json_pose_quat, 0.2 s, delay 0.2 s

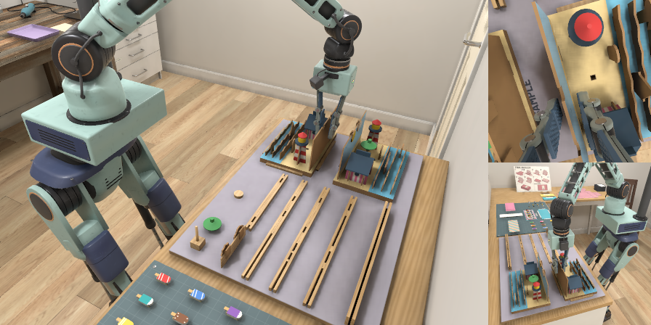R 500 341 103, -1 0 -100, -100 0 1, 23. Base. Camera 718 -564 662, -37 71 -60, 88 47 1
{"arm": {"position": [0.500, 0.341, 0.103], "rotation": [0.002, 0.707, -0.708, -0.002], "gripper": 0.023}, "base": [0.000, 0.000, 0.000]}

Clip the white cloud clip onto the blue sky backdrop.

{"arm": {"position": [0.498, 0.324, 0.163]}}
